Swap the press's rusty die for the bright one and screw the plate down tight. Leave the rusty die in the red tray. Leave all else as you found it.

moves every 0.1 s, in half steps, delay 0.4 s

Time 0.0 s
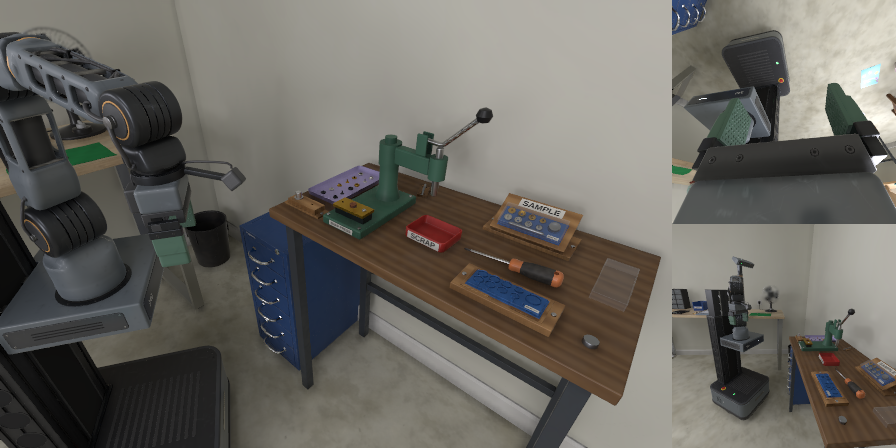C532 R435579362500600500524500403094e362522404

hold
B502500498
B509500491
B518500481
B527499471
B535499462
R501500498 B543498454
B550498448
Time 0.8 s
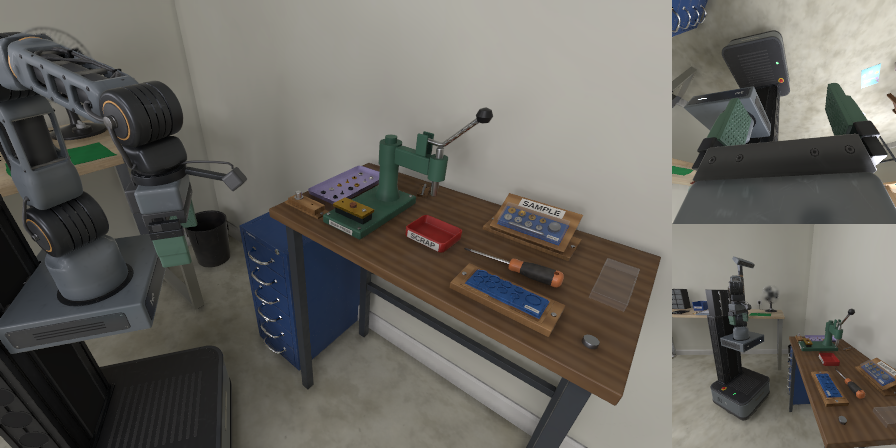C532 R436579361500600500523500403094e363522404

B557497441
B562496436
B566496431
R498500499 B569495429
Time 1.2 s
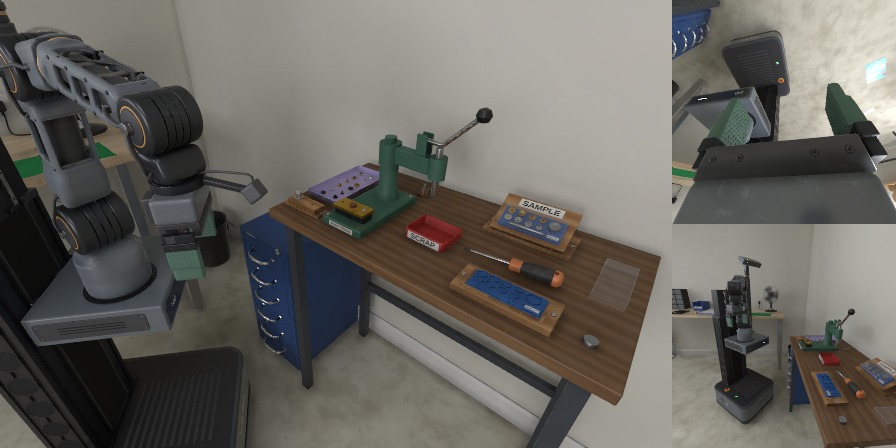C532 R447579352500600500510500400094e382522404

B572495427
B574495423
B574495425
R498500499 B572495426
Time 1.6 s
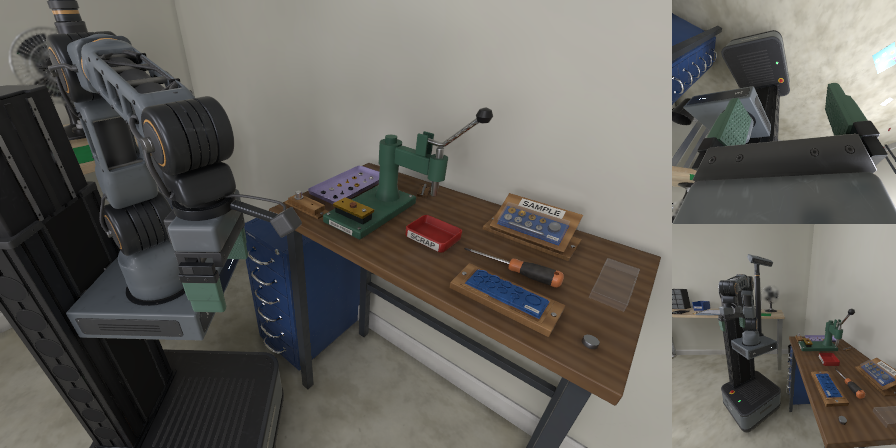C532 R459579338500600500493500400094e401522401

B570495428
B565495433
B560496438
B555496445
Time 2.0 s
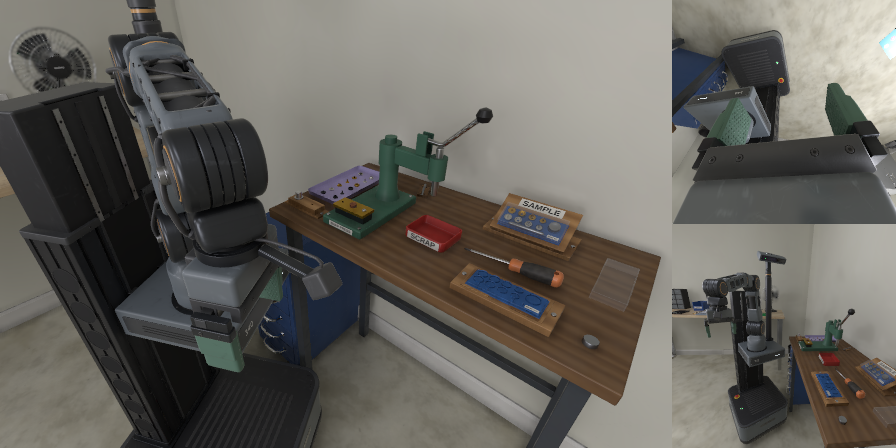C532 R473579314500600500468500405094e434522389

R500500500 B549497452
B541498459
B533498468
B524498476
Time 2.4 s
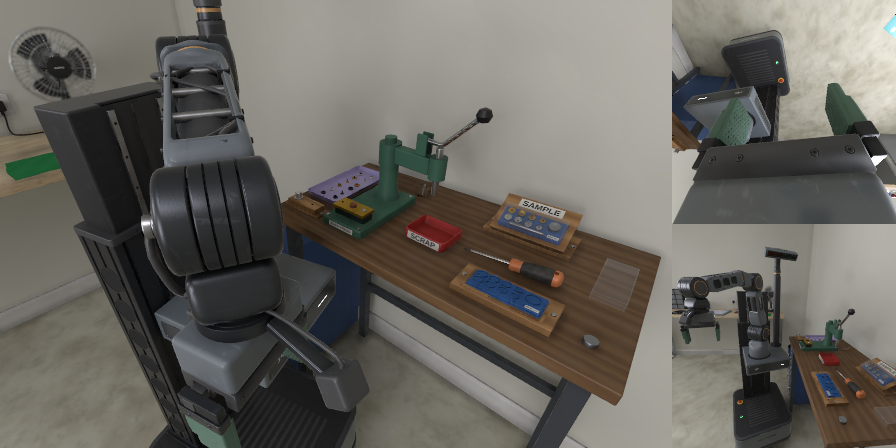C532 R478579295499600500451500413094e455522375

R500500500 B515499485
R502498501
hold
R499500502
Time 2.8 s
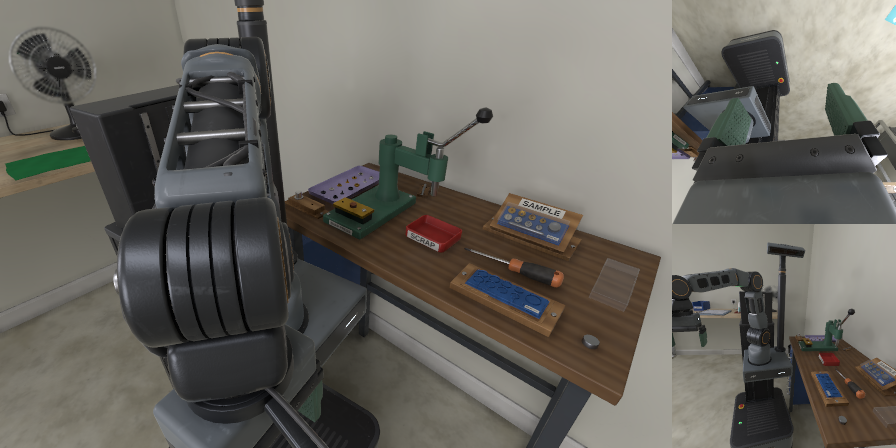C532 R480580284499600500443500418094e463522367

hold
hold
hold
hold
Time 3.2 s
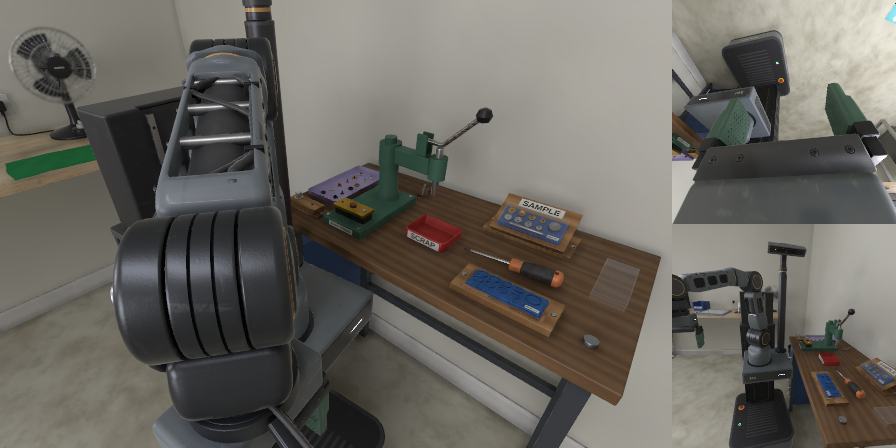C532 R481579282500600500442500419094e466522364

hold
hold
R512502508500494500500 B500500500
R525504517499484497500
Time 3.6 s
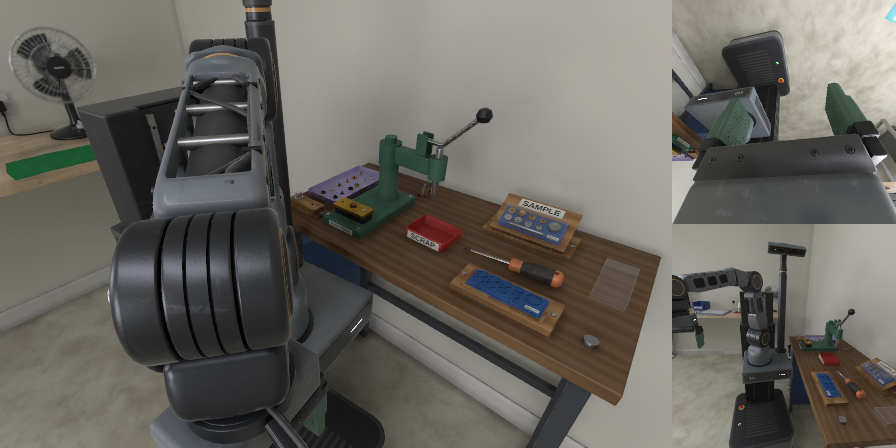C532 R481580282500600500442500419094e466522365

R548508534497468496500
R567512548498456495495
R589516564496446494500
R600518572497438492491
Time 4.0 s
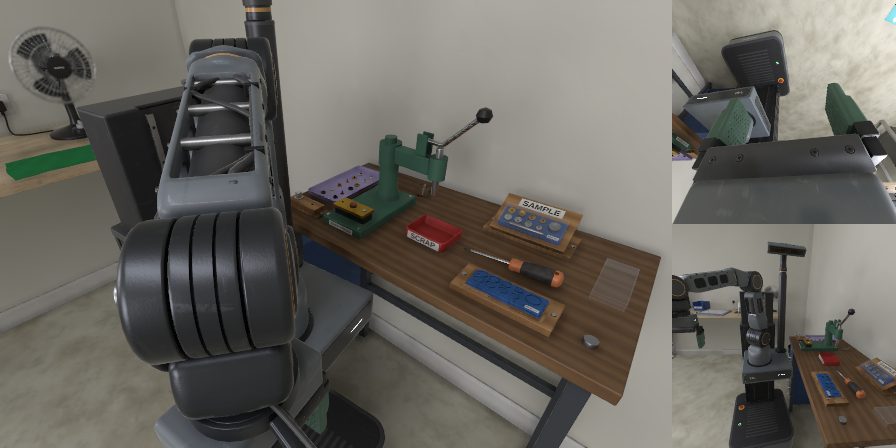C532 R483580284500600500446500416094e466521366

R604518574498434490500
R604518574501434489497
R605520576501432489500
R605520576503432490496
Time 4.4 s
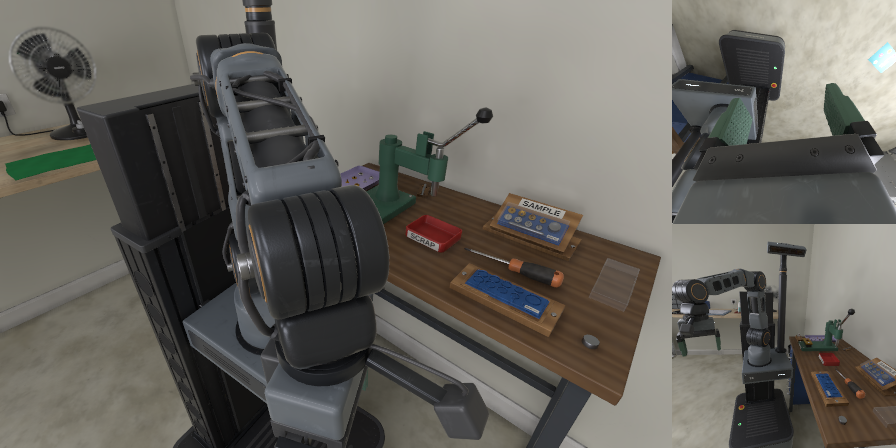C532 R500583296505600498480499402085e465521373

R605520576505434489500
R605520576505434489496
R604520578505432491500
R595518573506436492500
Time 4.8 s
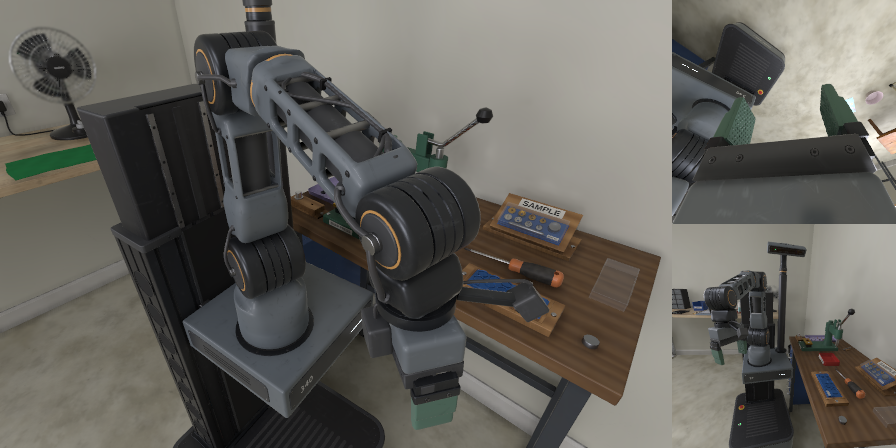C532 R519587309510599502522499403078e465521375

R559512546505460494500
R524504519
hold
R501500498500500500500
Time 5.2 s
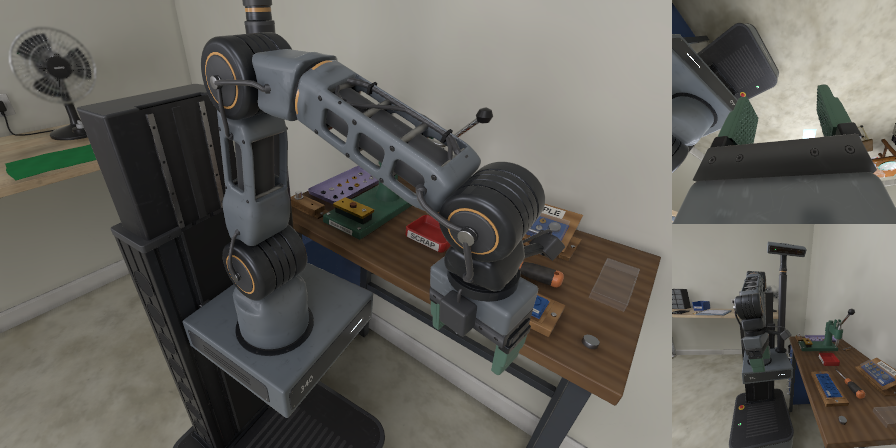C532 R540591325513599511565500424074e469521372

R501500498
hold
hold
R510502507501494498500
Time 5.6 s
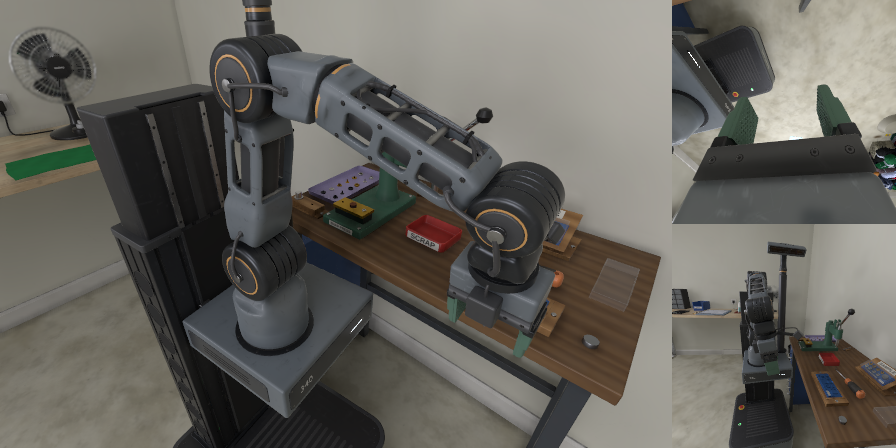C532 R545592329513598514573500432074e473521370

R522504518501484498497
R543510535503470499500
R561514552504458497500
R580520568506446496500
R589522577506438496492
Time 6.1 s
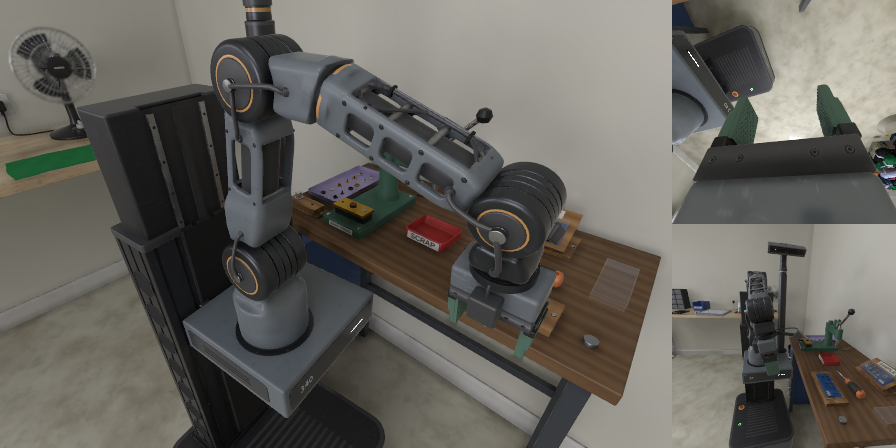C532 R547592330513598515576500435074e474522369

R590524580508434497500
R590524580507434499495
R590524580505434498500
R592524583505432498495
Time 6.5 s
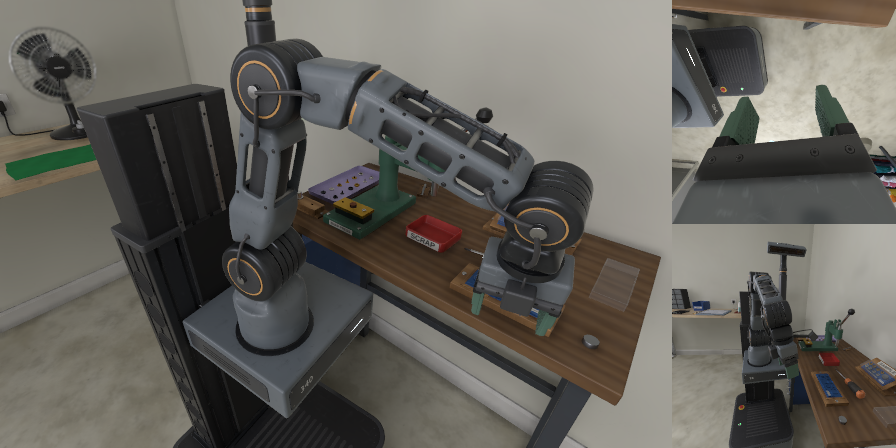C532 R560595342508597521593500462067e485524366

R589524581504434500500
R588524583504434500494
R585524584503434499500
R581526582503434499500
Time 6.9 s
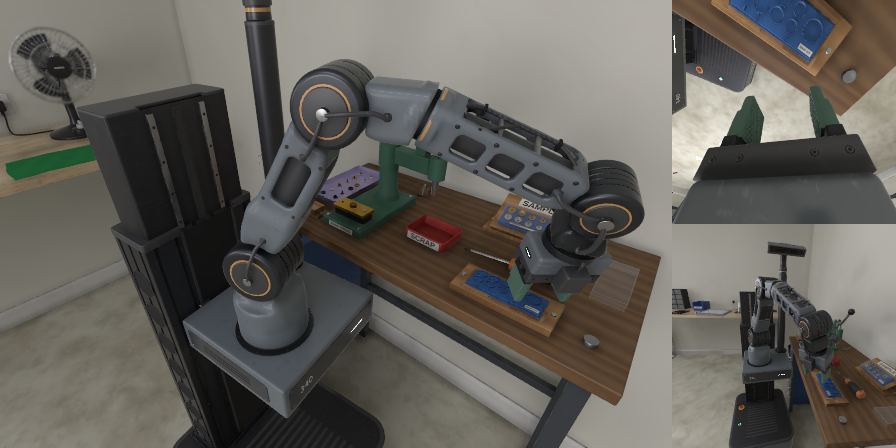C532 R579600358497596527600501510054e504533366

R566532572501444498500
R549540559500456500500
R522536536500476500500
R505532516
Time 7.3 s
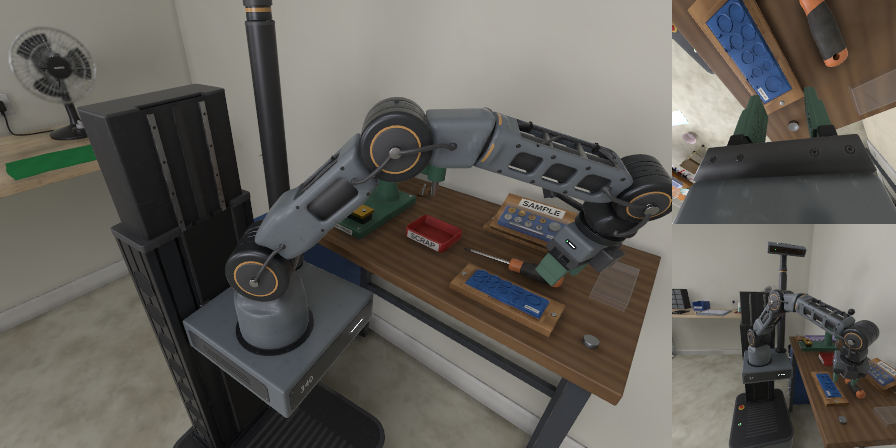C532 R597605375484596524584500555047e524549372

R496516503501500498500
hold
hold
hold
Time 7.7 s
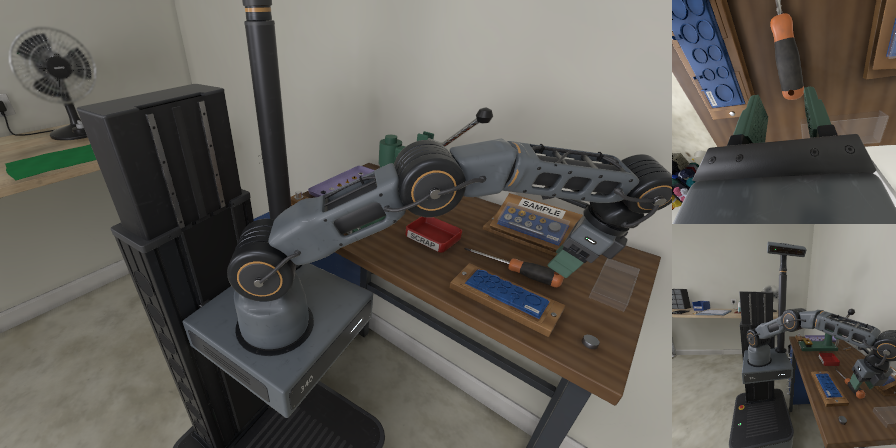C532 R605612386477595519566501575047e532561376

hold
R500510509
R501522516500498500500
R497534519
R494540515
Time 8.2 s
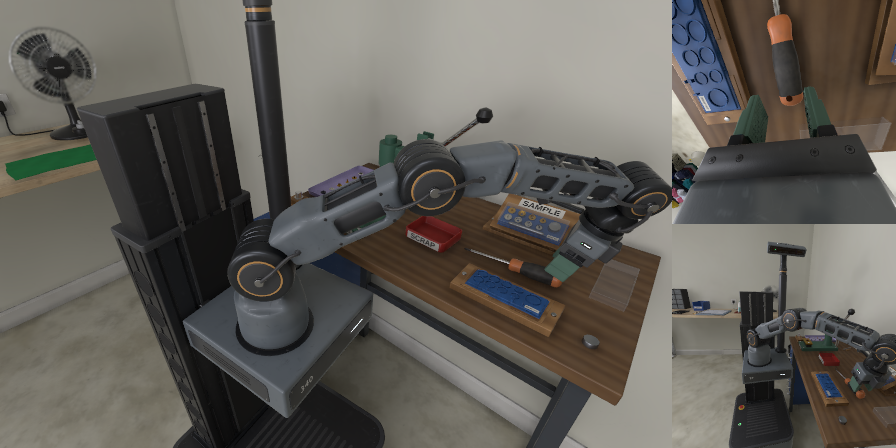C532 R605614386478596520566500575047e532560376

R492536512
R492530507500500500460
R495518502500500500460
R497508501500500500460
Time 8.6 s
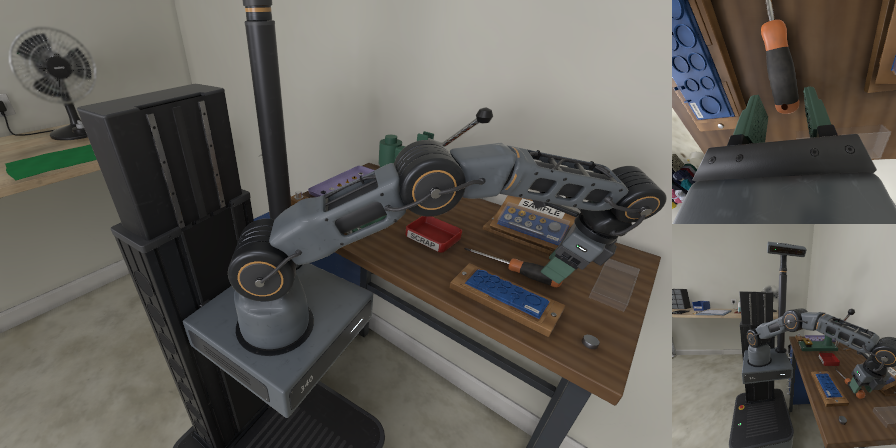C532 R605619389478596519566500575047e532560378

hold
R500500500500500500460
hold
hold
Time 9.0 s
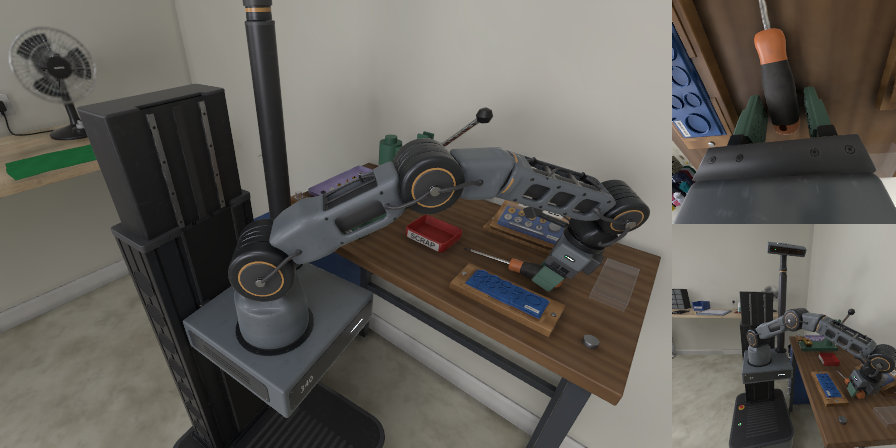C532 R603624390477595519566500575046e532560378

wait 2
R500480500
R497458501
R487432504499512497500
R470420510499528497500
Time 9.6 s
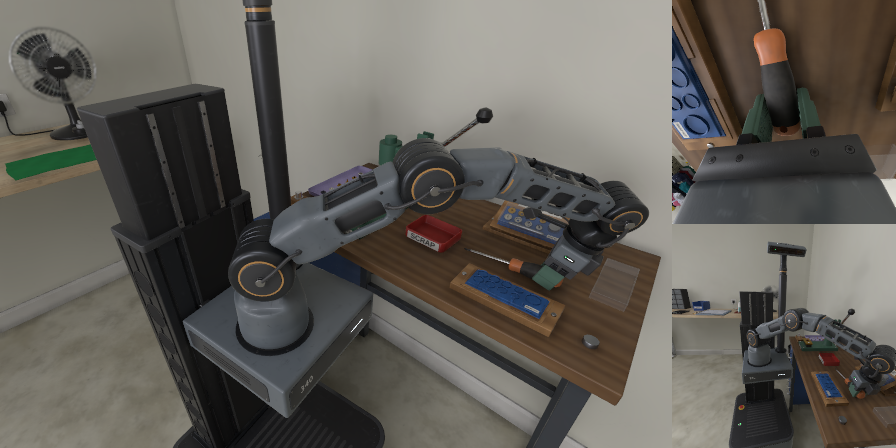C532 R603624390477595519566500575033e532560378

R446410517498550499500
R425414524496568498500
R410422530493582496500
R408434534490586497500
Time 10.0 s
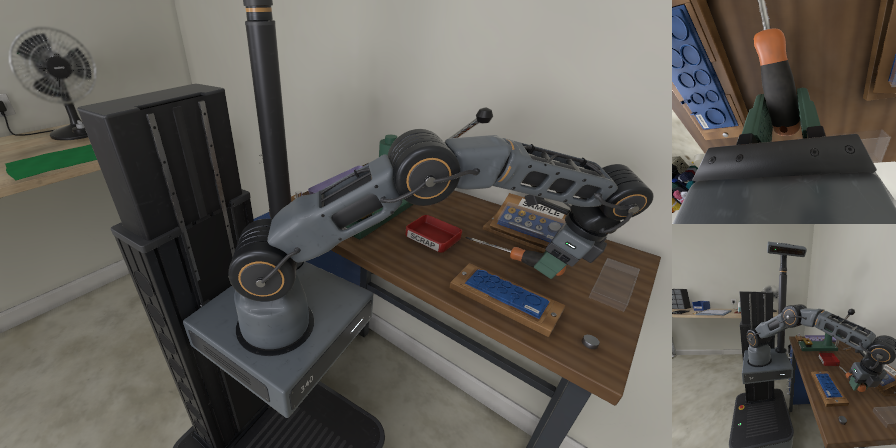C532 R601612391481596521573500569033e527552378

R409444537487588500500
R409448537484586501500
R409452537480586503500
R414456537480584508500
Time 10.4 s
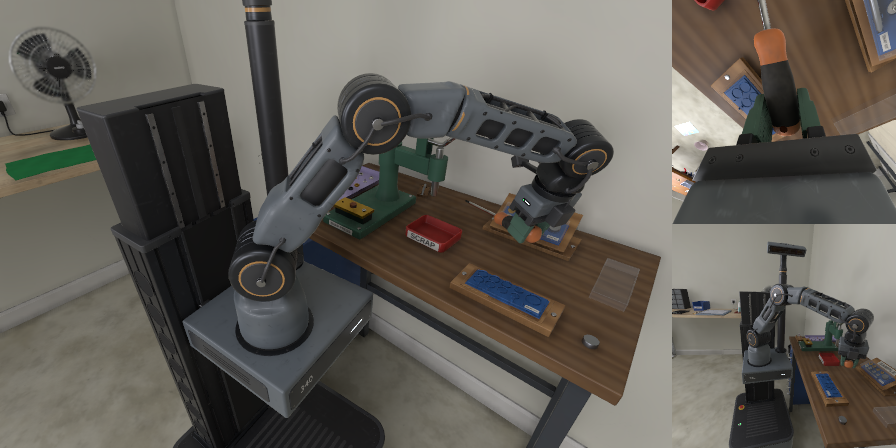C532 R584596397496597522598499521033e503531379

R417460539478582511500
R415460542478584516500
R414460546477582522500
R415462548478582529500
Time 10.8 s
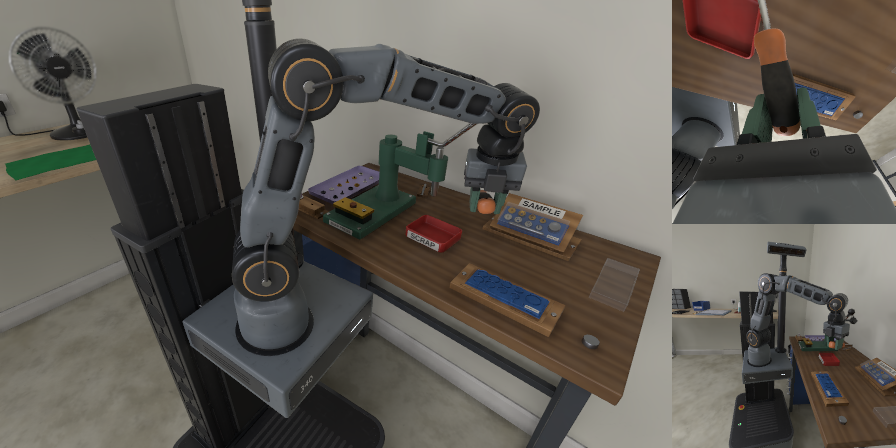C532 R565587405505600508592499461033e482523381

R415462551479582536500
R419462553483580541500
R421462558487578547500
R424464560493574553500
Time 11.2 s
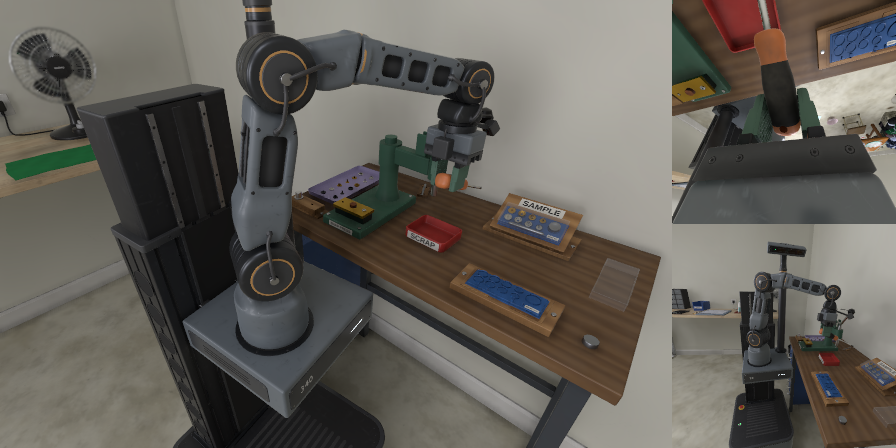C532 R547579414491599492554498416033e476522382

R430462565502572557500
R437460566509568561500
R446462567516564565500
R454464568524560566500
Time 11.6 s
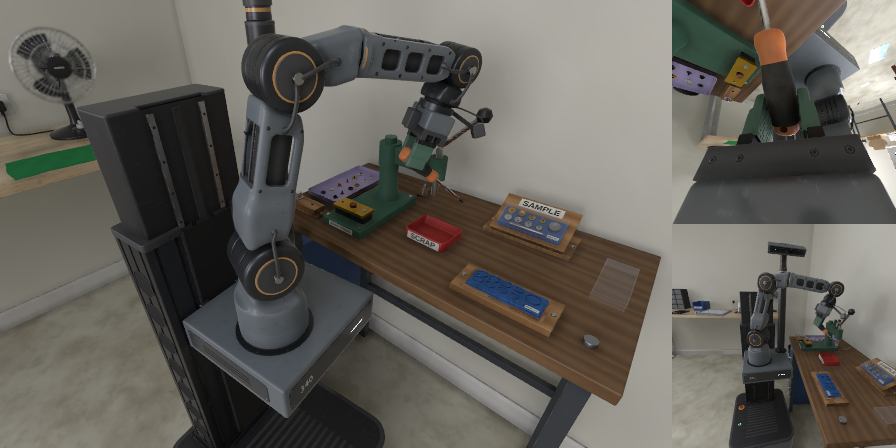C532 R530571426457590497502497400033e479523385

R466474566532552564500
R477484558535544559500
R491506536524526537500
R500520513
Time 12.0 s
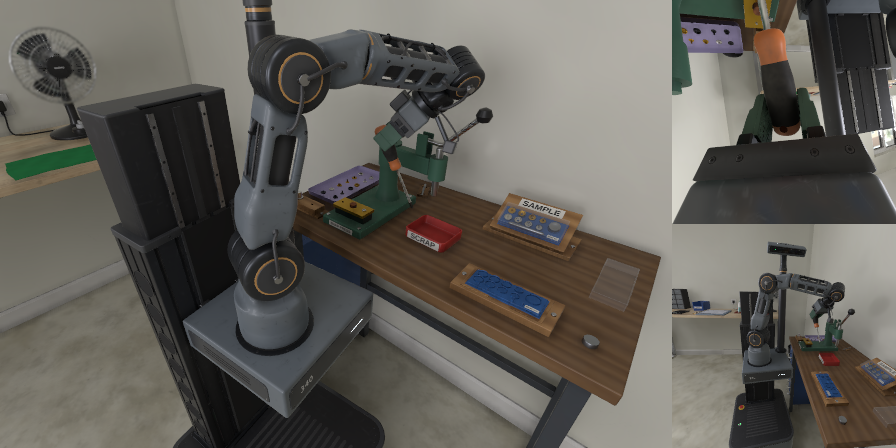C532 R519565437431568526463498407033e480523385

R503518504504502502500
hold
hold
hold
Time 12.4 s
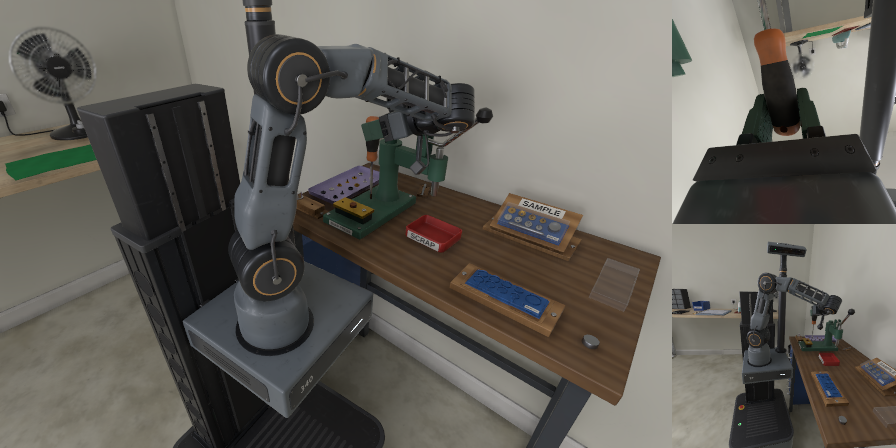C532 R515564447424536554441498419033e480523384

R501500498
hold
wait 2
R492504494
R484508487
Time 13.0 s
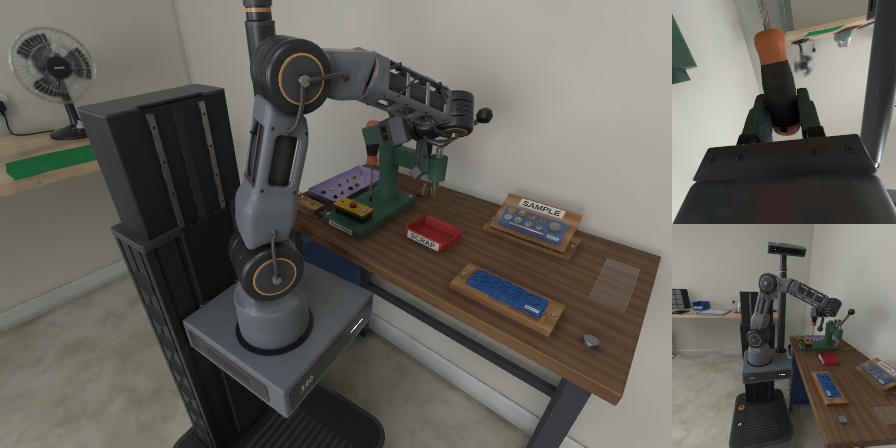C532 R515565447424536555441498419033e480523384

R480514483
R481516484
R489518490
R495516497
R500510500
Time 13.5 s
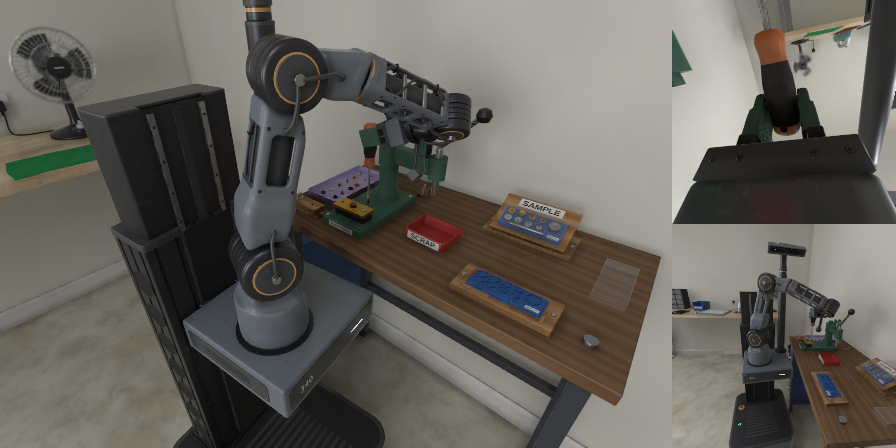C532 R513566446424535555441499419033e479522384

hold
hold
hold
R500508500491500491500
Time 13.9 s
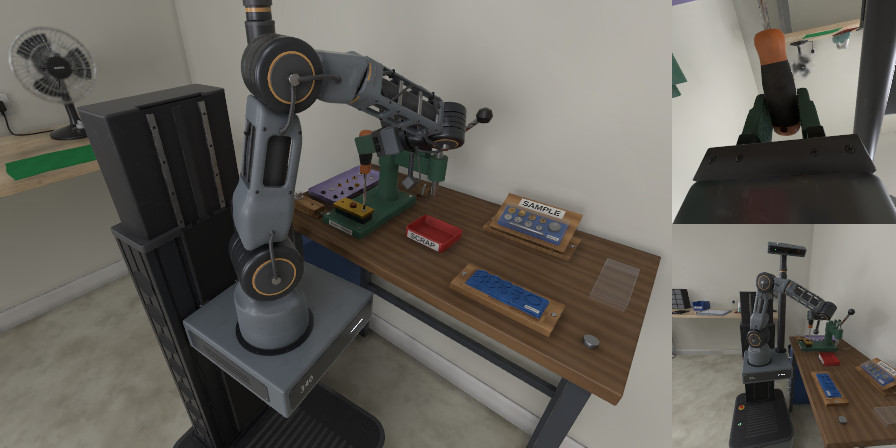C532 R511569444424535555441499419033e477522383

R502510501483500480500
R503512499474500467500
R505512498469500459500
R505512498466500453500
R503512499464500452500
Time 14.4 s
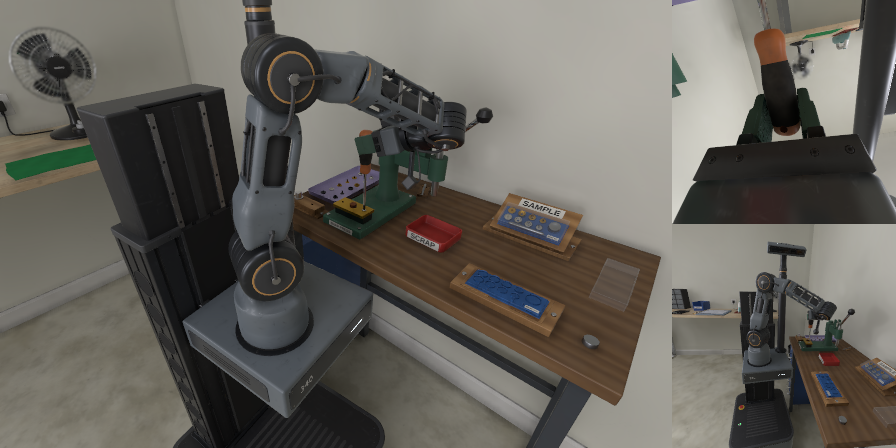C532 R511569444425537555441499419033e477522383

R505510496461500449500
R506510496459500448500
R506508496459500448500
R506508496461500449500
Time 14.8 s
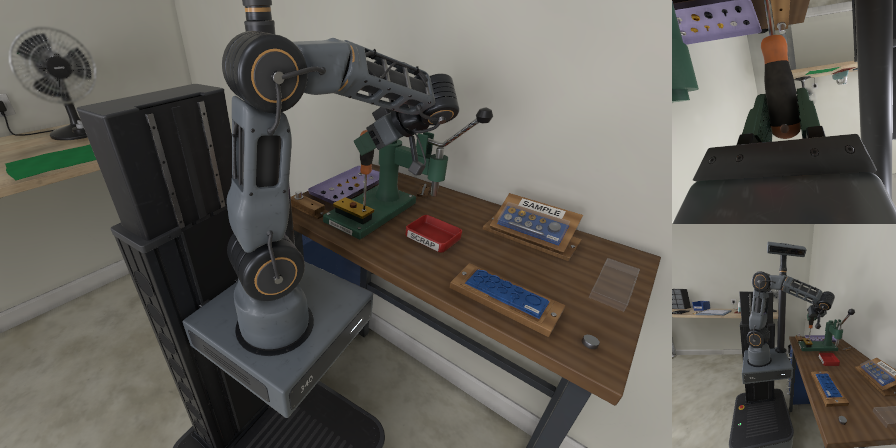C532 R511571444438564545441500419032e471521380

R506506496466500453500
R505506498468500457500
R504506500474500464500
R505504498480500469500
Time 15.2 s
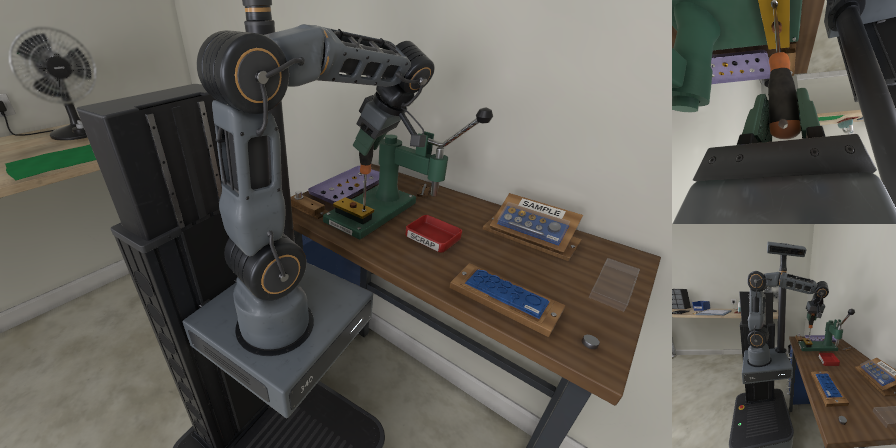C532 R512572444466591524441500419032e465521377

R505504498488500480500
hold
hold
hold
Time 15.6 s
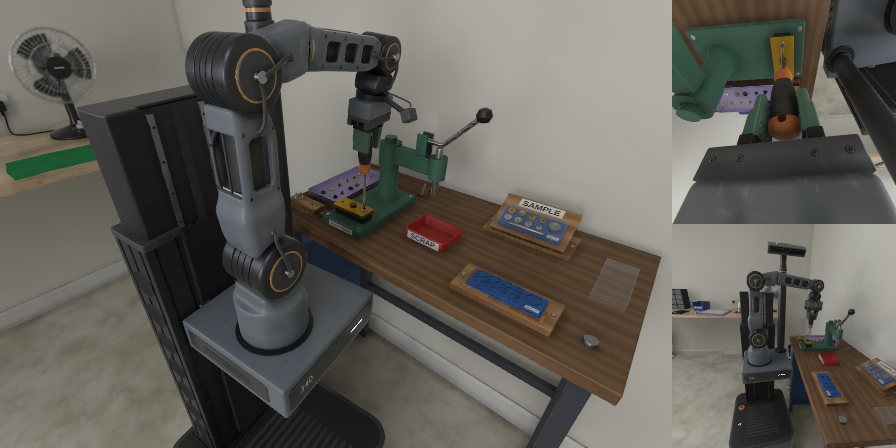C532 R513572443496600502441500419032e463521375

hold
R504506497498456499500
R503506499502410501500
R501506498502388501500
R499506502500386500500
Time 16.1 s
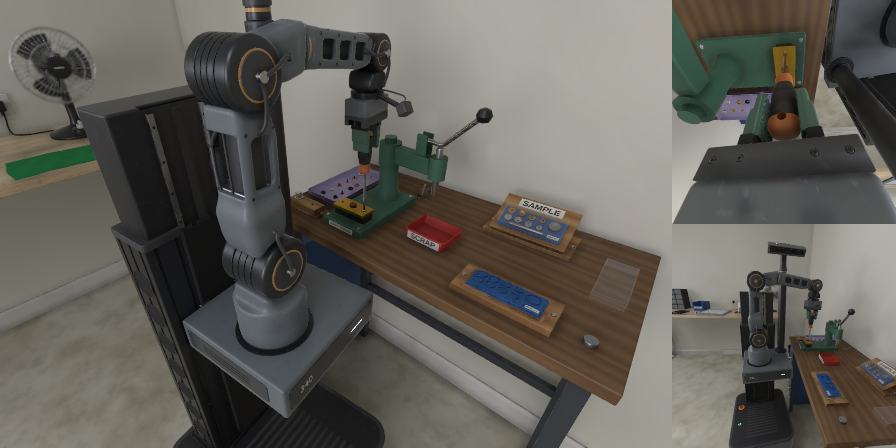C532 R513572443501600499441500419031e463521375

R499506502500384500500
R499506502500384500500
R500506500500386500500
R499506502500384500500
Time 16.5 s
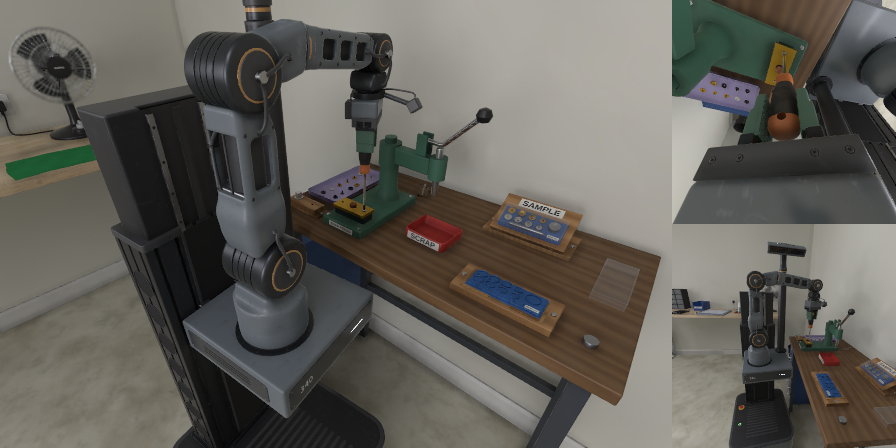C532 R513572443500600500497500400031e463521375

R500506500500384500500
R500506500500384500500
R498506499500384500500
R498506499500384500500
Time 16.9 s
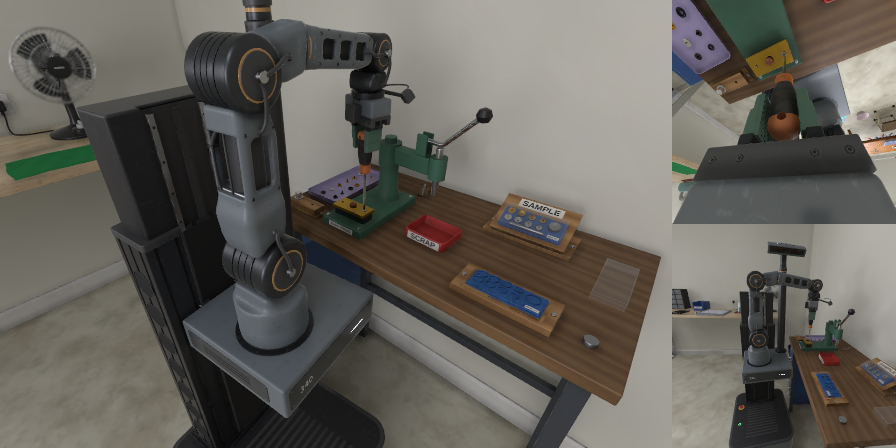C532 R513572443500600500571500430031e463521375

R498506499500386500500
R500506500500384500500
R500506500500386500500
R500506500500382500500
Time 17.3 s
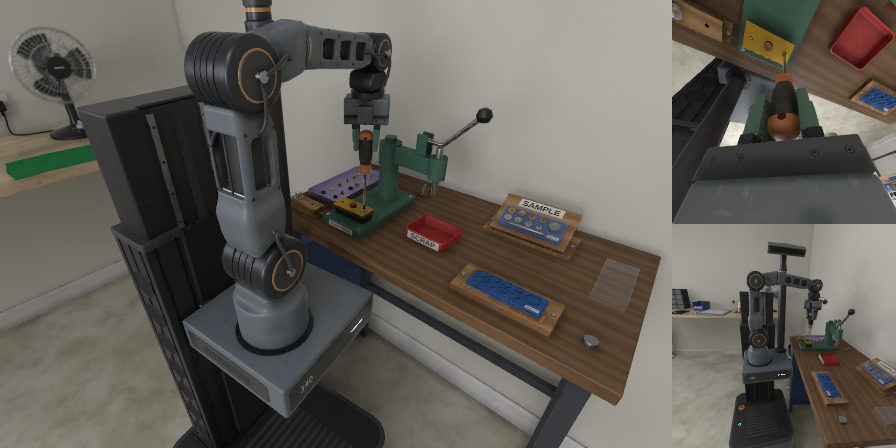C532 R513572443500600500600500494031e463521375

R500506500500386500500
R500506500500386500500
R500506500499384502500
R500506500499384502500
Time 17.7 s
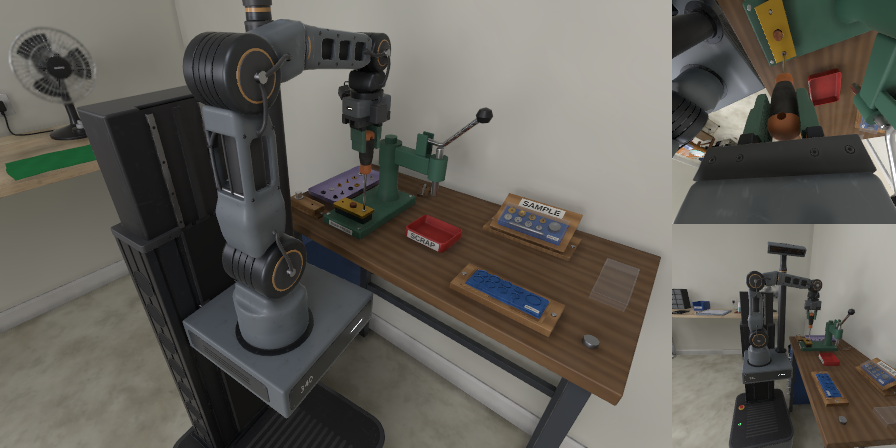C532 R513572443501600500565500576031e463521375

R500506500499384502500
R500506500500394500500
R500500500499450502500
R500492500499514502500
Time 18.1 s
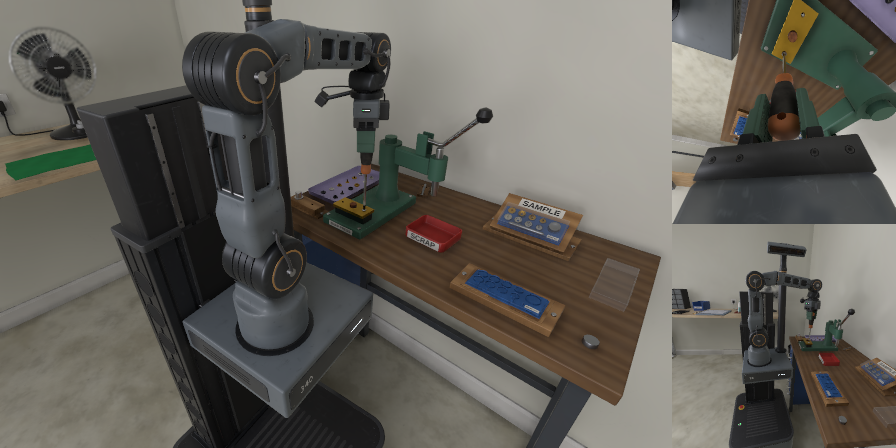C532 R513572443501600500489500599031e463521375

R500490500501568503500
R498490499500600500500
R500494500500614500500
R499498502500616500500
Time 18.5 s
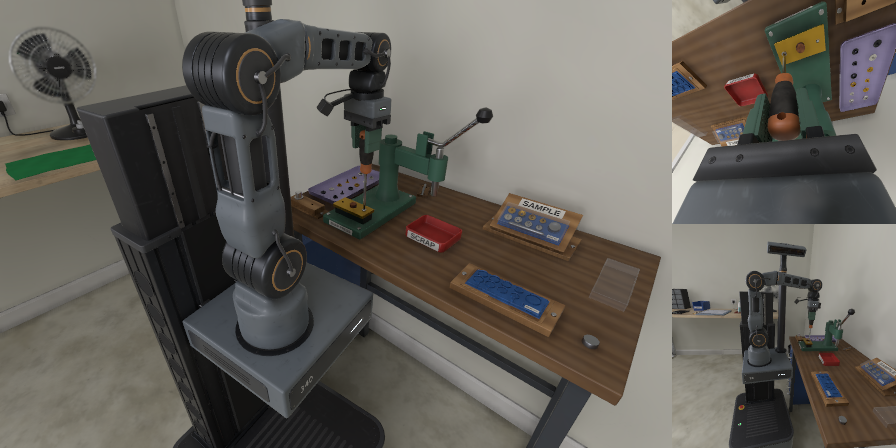C532 R513572443500600500441500580031e463521375

R499500502500618500500
R499500502500618500500
R500498500500618500500
R500498500500618500500
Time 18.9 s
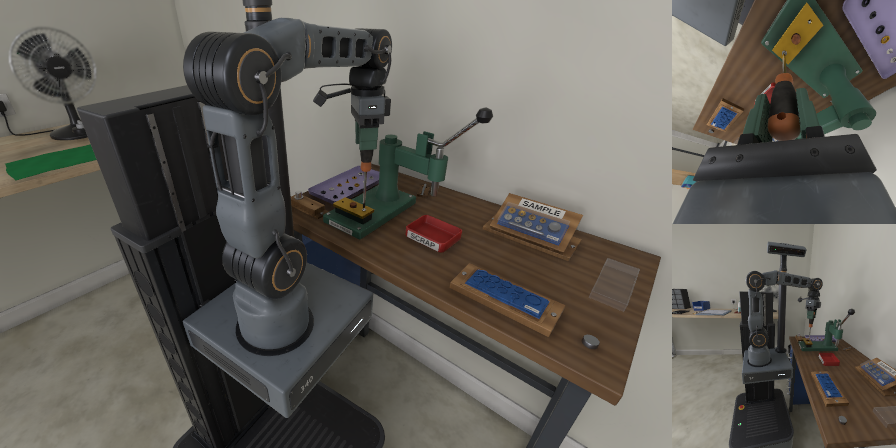C532 R513570443500600500507500600031e463521375

R500500500499620502500
R500500500499618502500
R502500501500616500500
R502500501500616500500
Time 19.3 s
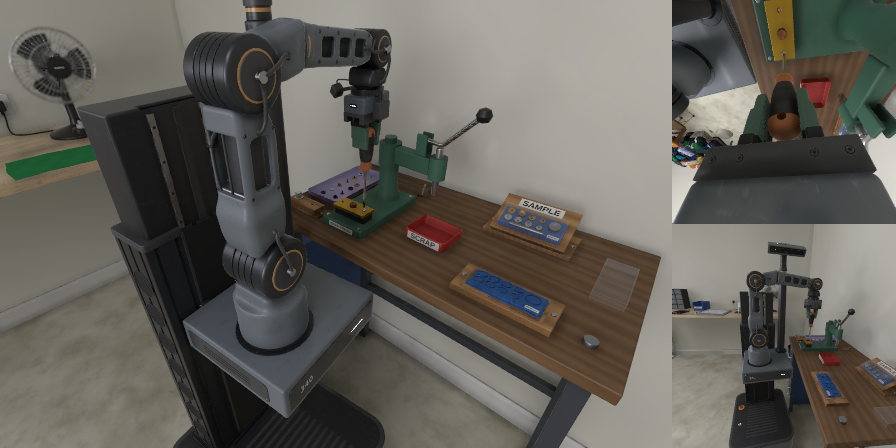C532 R513570443500600500579500561031e463521375

R500500500500616500500
R500498500500620500500
R500498500500620500500
R502500501500618500500
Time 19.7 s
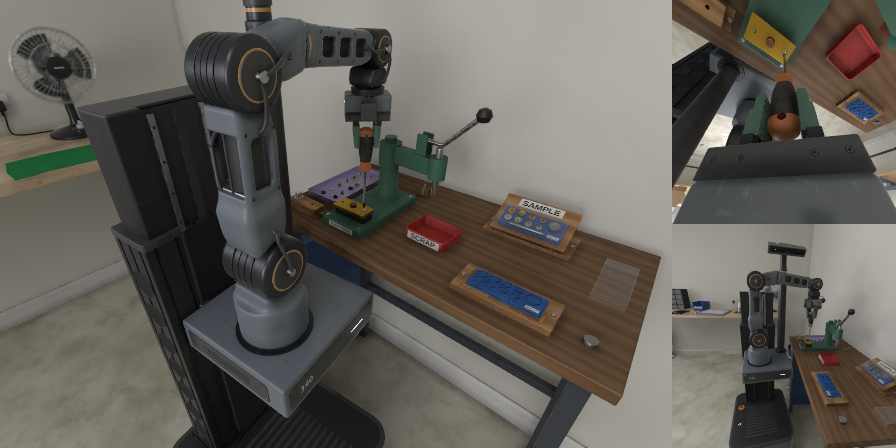C532 R513570443500600500598500482031e463521375

R501500498500618500500
R501500498500616500500
R501500498502618501500
R501500498502618501500
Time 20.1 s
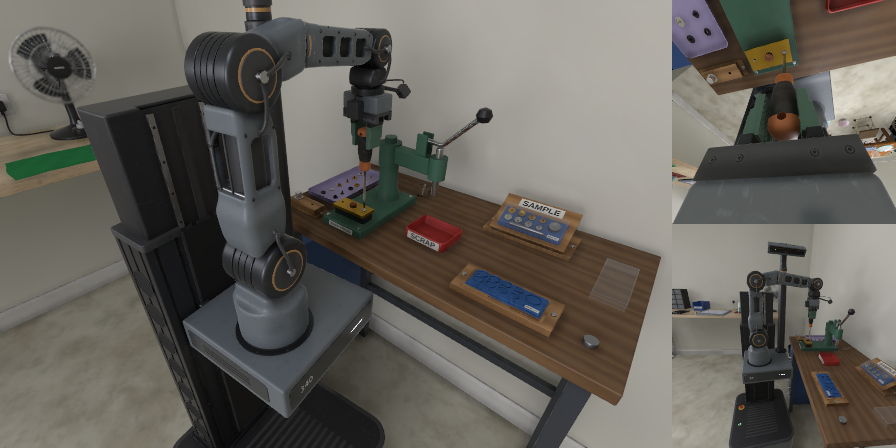C532 R513570443500600500551500414031e463521375

R499498497500618500500
R498498499499608502500
R500500500500570500500
R500500500500528500500
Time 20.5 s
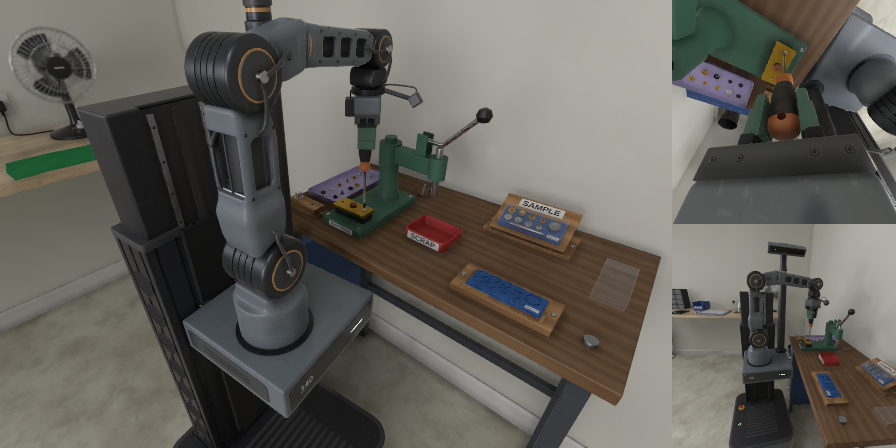C532 R513570443500600500469500405031e463521375

hold
hold
R503508499500500500500
R503516499500492500500
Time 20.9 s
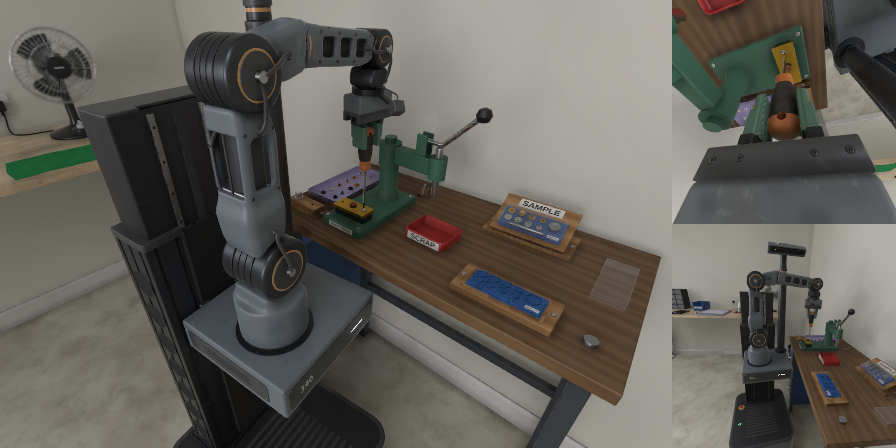C532 R513570443500600500420500440031e463521375

R500512500500452500500
R500504500500408500500
R500504500500384500500
R500504500500378500500
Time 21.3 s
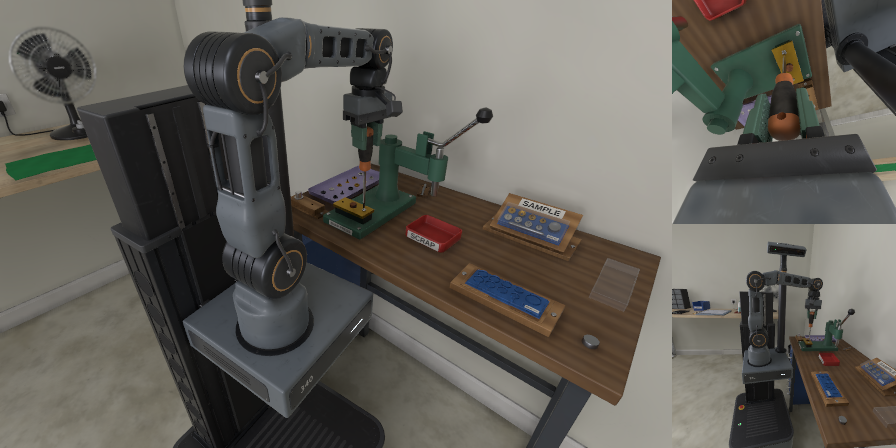C532 R513571443500600500419500441031e463521375

R498504499501374498500
R498504499501376498500
R500504500498376499500
R500504500498376499500
